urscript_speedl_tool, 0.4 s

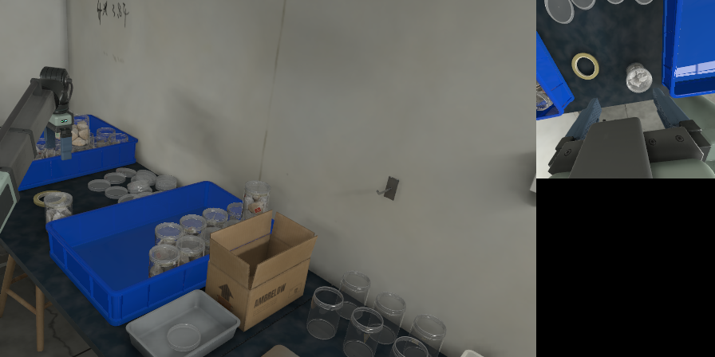R -565 596 1347, 0 100 0, 73 0 -68, 94. Camera 852, 6 41 91, 99 -14 0

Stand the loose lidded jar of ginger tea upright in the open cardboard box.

speedl(in_tool([-0.057, 0.086, 0.191, 0.00, 0.00, 0.00]), a=5)
rq_move(0)
